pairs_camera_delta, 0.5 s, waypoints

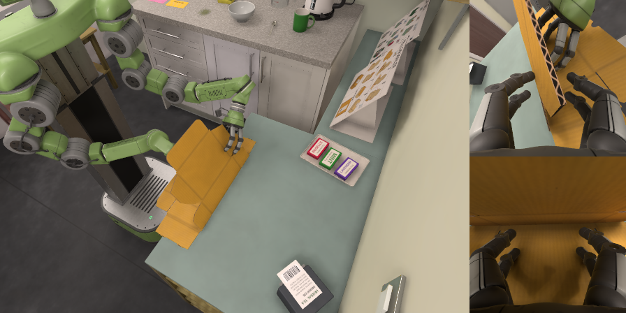R -99 87 1114, 80 59 9, -48 72 -50, 100, tips 18 -58 147, 18 58 146, -18 58 147, -18 -58 147. L -33 -35 1132, -27 96 9, -51 -22 83, 50, tips 18 38 147, 18 -28 146, -18 -38 147, -18 38 146. Base. Camera 976, -4 -59 -81

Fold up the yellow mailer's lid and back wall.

R: position x=-1 y=+8 z=+10 rotation rx=+0.7 ry=-0.9 rz=+1.0 grip=+1 thumb thumb_x=+0 thumb_y=+0 thumb_z=+0 index index_x=+0 index_y=+0 index_z=+1 middle middle_x=+0 middle_y=-4 middle_z=+1 ring ring_x=+0 ring_y=-5 ring_z=+0 | L: position x=+55 y=+10 z=-50 rotation rx=-8.4 ry=-45.6 rz=+7.9 grip=+4 thumb thumb_x=+0 thumb_y=+0 thumb_z=+0 index index_x=+0 index_y=-5 index_z=+1 middle middle_x=+0 middle_y=+0 middle_z=+0 ring ring_x=+0 ring_y=+0 ring_z=+0 | base forward=+0 left=+0 turn_left=+0.0
